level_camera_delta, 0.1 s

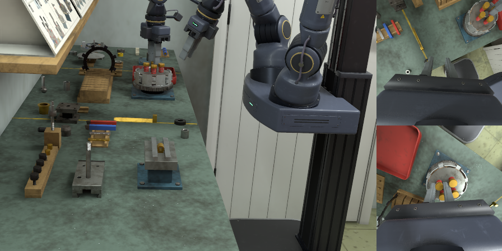R -90 396 1795, 1 100 0, 62 -1 -79, 20. L 16 313 1532, -38 91 18, 42 -1 91, 30. Base. Camera 507, 2 33 94, 100 -7 0

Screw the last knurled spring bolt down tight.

R500500500500511500481 L500500500 B500500500
